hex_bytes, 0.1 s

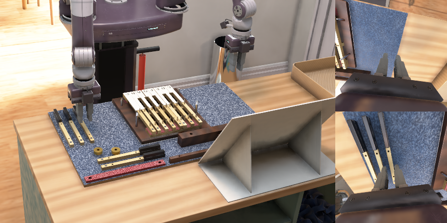R -209 997 1543, 0 100 1, 91 0 41, 21. L 305 911 1798, 0 100 0, 91 0 41, 21. Base. Camera 1919, 3 53 85, 100 -6 0

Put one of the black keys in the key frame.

7FF7FF82D800800800C66800800800800800800C66800800800
